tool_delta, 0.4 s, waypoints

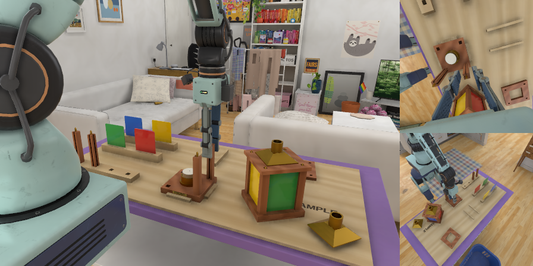R 29 287 681, 0 100 0, 42 0 91, 36. Base. Camera 406, 0 34 94, 100 0 0

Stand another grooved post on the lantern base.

R540492450500500500505
